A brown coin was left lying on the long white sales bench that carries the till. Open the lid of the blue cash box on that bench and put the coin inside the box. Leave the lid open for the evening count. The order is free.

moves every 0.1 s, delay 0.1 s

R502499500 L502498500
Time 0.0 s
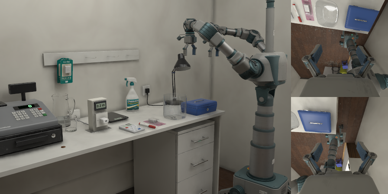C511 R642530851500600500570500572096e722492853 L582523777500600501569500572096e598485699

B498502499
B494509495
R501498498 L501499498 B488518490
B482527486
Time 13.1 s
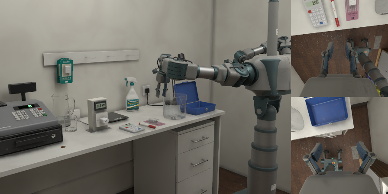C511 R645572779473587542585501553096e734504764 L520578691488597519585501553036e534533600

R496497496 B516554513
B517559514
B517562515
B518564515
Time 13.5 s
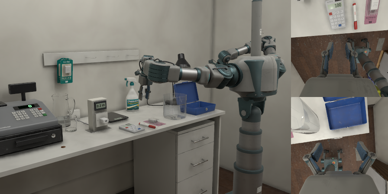C511 R613572770472587541583500556096e705504759 L492579677487597519583500556036e511533587

B519565516
B519566516
B518564515
B517561514
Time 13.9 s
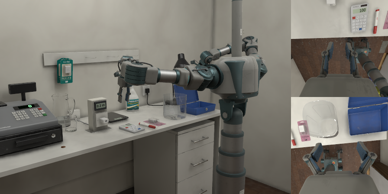C511 R584572761470587540580500560096e680505754 L467579663487597518580500560036e493533576

B516556514
B515551512
B513544510
B510536508
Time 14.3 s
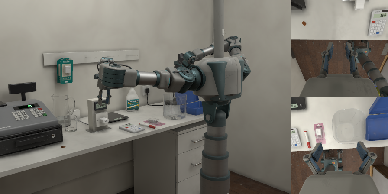C511 R553572749469587539578500563096e647505746 L440579646486597518578499563036e467532559

B508526507
B505517505
B502508502
hold
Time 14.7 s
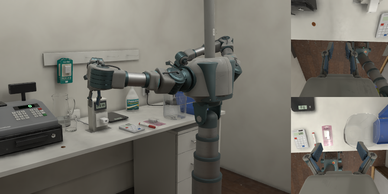C511 R543572745468587539577500564096e639506744 L432579641486597518577499564036e460532554

hold
hold
hold
hold
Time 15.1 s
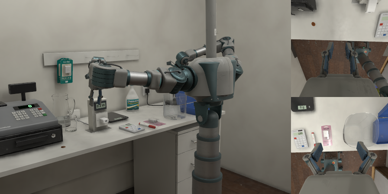C511 R545572746468587538577500564096e638505744 L434578642485597517577500564036e460532554

hold
hold
hold
hold
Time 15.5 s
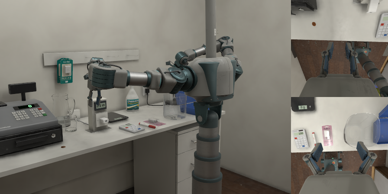C511 R544572745468587539577500564096e637505743 L433579641486597517577500564036e460533554

L494502496
R502499500 L484506492
L473511487
L465515483
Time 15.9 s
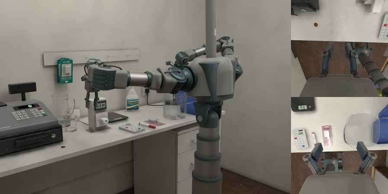C511 R544572745468587538577500564096e637505744 L426582638486597517577500564036e461534553

L460518479
L458520479
L458523481
L460526485
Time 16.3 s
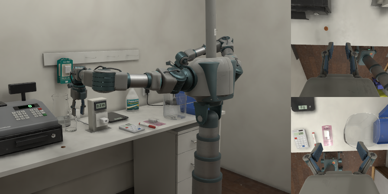C511 R544572745468587539577500564096e637505744 L410590630486598517577499564036e461536552

L464532490
L468537496
L474540501
L481540506500499501500
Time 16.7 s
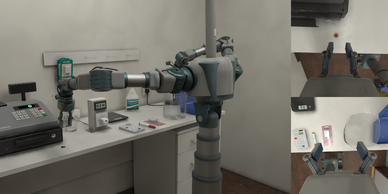C511 R544572745468587539577500564096e637505744 L394606627487598517577500564036e457537559

L488533507
L494522507
L499510504
hold
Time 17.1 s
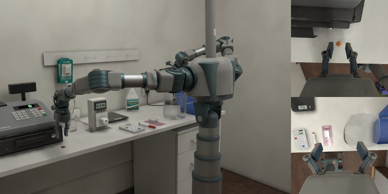C511 R544572745468587538577500564096e637505744 L389619629486598517577500564036e454539568

hold
hold
L501505500
L501512499
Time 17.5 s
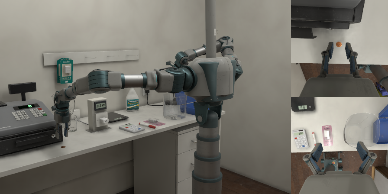C511 R544572745468587538577500564096e637505744 L389619630486597517577500564036e454540569

L502518498
L502520498501500501500
L502517499
L502512499
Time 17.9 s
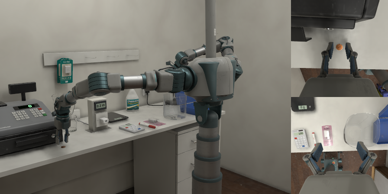C511 R544572745468587538577500564096e637505744 L389629629485597518577500564036e453543571

L502509500
L501507500
L501503500
hold
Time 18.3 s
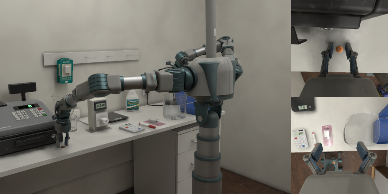C511 R545572745468587539577500564096e637505744 L389632629485597518576500564036e453544572

hold
L501502500500500500490
L501502500500500500490
L501503500500500500490
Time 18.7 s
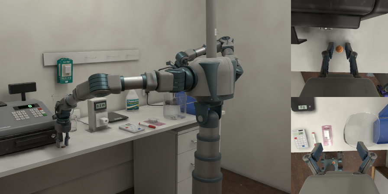C511 R545572745468587538577500564096e637505744 L389632629485597517576501564026e453544572

L501503500500500500493
hold
hold
hold
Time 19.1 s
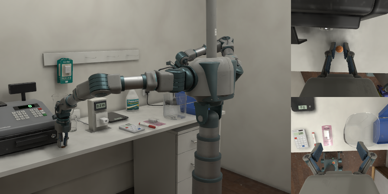C511 R545572745468587538577500564096e637505744 L389632629485597517576501565023e453544572

hold
L501501500500500500508
L501493500
L502482500
L502470499
L503462498
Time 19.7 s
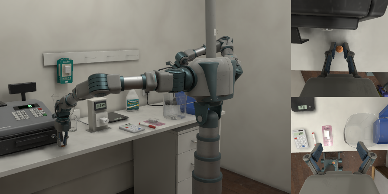C511 R544572745468587538577500564096e637505744 L389627629485597517576501565023e454542569

L505457496
L507454495
L510450492
L512447491e508490484
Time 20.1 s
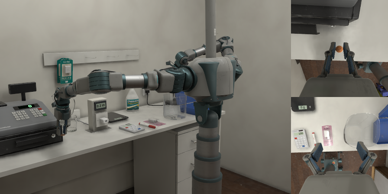C511 R544572745468587538577500564096e637505744 L391609627484597518576501565023e457539561

L518448493500501499500e507490486
L525451500
L534462510
L541472520
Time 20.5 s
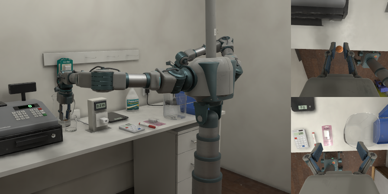C511 R544572745468587538577500564096e637505744 L399588626484597518577500564023e460537554

L545484527
L547492531
L547496532
L547497532
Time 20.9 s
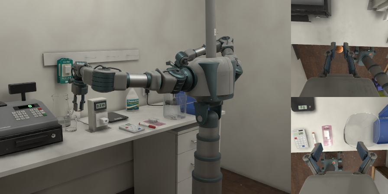C511 R544572745468587538577500564096e637505744 L415583635484597518577501564023e460536554

L547496533e493487519
L547496533
L547496532
L547497532
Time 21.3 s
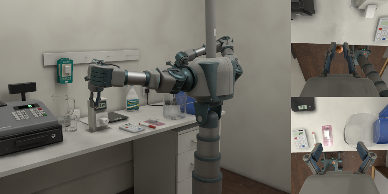C511 R544572745468587538577500564096e637505744 L437582651485597518577500564023e457530563

L546496532500501500500
L546496532e493482536
L547496532e495480539
L547496532500500499500e497480543
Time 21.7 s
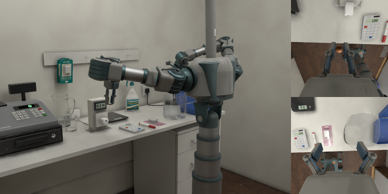C511 R544572745468587539577500564096e637505744 L456580665484597518577501564023e454523578

L546497532e499483546
L545496532e502484548
L544496531e505485548
L542496528
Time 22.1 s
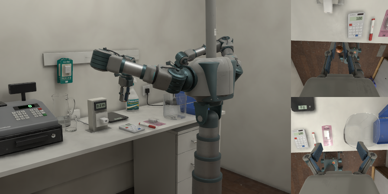C511 R544572745468587538577500564096e637505744 L475579679485597517577501564023e455515598

L534497522
L524497516
L512498508
hold
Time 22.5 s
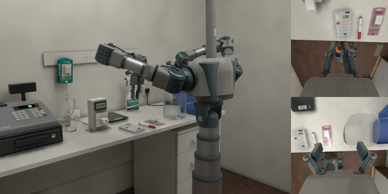C511 R545572746468587538577500564096e637505744 L489578688485597517577500564023e457512609

hold
hold
hold
hold
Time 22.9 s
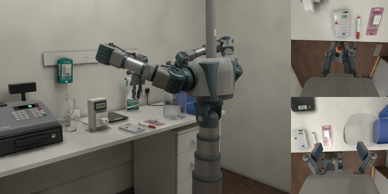C511 R544572746468587538577500564096e637505744 L489579688486597518577500564023e457512609

hold
L499499498
hold
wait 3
B501496498
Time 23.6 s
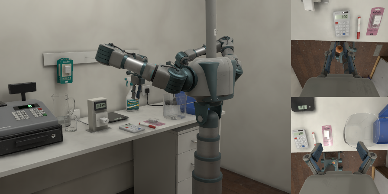C511 R544572746468587538577500564096e637505744 L488579688486597518577500564023e457513609

B502487495
B503476492
B504466489
B505457486
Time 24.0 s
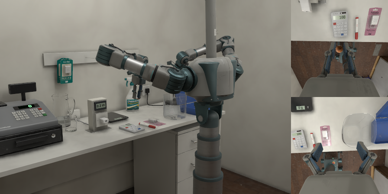C511 R549572750469587540578499563096e647505749 L492579693487597519578499562023e463512619

B506450483
B507444480
B507439478
B508436477
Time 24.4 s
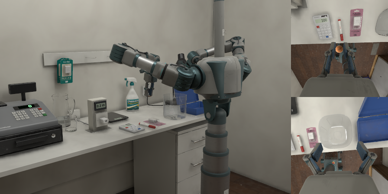C511 R574572769471587541581500558096e672506762 L514579716487597519582500558023e480512644

B508434476
B508432476
B508432476
B508434476
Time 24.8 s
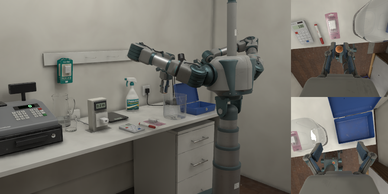C511 R605572791474587543585500552096e700505777 L541579741488597520585500552023e502512671

L501498499 B507437478
B507442480
B506448481
B505455484
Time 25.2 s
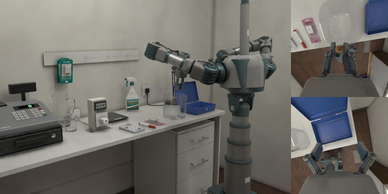C511 R635572808476587544588501547096e727505788 L568579763489597520589500546023e523513694

B504463487
B504473490
B503482493
hold
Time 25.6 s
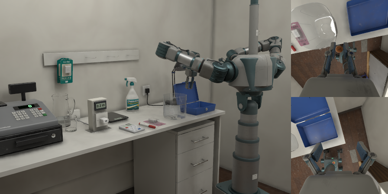C511 R652572817478587545590501543096e740504793 L583578775490597521590500543023e533513705

hold
hold
hold
hold
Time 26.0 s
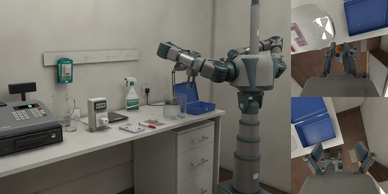C511 R652572817478587545590500543096e740504793 L583579775490597521590500543023e533513705

hold
hold
hold
hold
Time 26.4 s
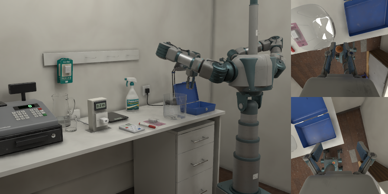C511 R652572817478587545590500543096e742505793 L583579775490597521590500543023e534513706

hold
L503500507500498500500
L508502517500496500500
L514504529500494500500
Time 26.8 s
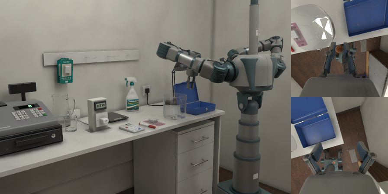C511 R652572817478587545590500543096e741505793 L584579777490597520590500545023e536512710

R501499500 L517504539501493500500
L520505544501492500500
L521507545501491500500e533504542
L521512545501491500500
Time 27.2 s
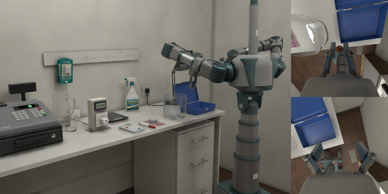C511 R652572817478587545590500543096e741505793 L592582794488598518584500554023e548514727

L520518542501491500500
L516528535501493500500
L512538527502495500500
L507545517502496500500e517529520
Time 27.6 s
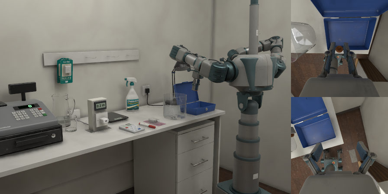C511 R652572818478587545590500543096e741505793 L599590810486598516578501563023e558519739

L503549508e512529515
L500550502e506528510
L499549499e506528508
L499544497
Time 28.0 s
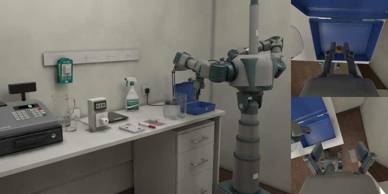C511 R652572818478587545590500543096e741505793 L602614815485597517575500566023e564534746

L499536498
L499524498
L500516498
L500511498
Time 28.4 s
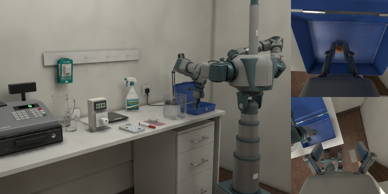C511 R652572818478587545590500543096e741505793 L601628815485597517575500566023e565541747

L500510498
hold
L500503499
hold
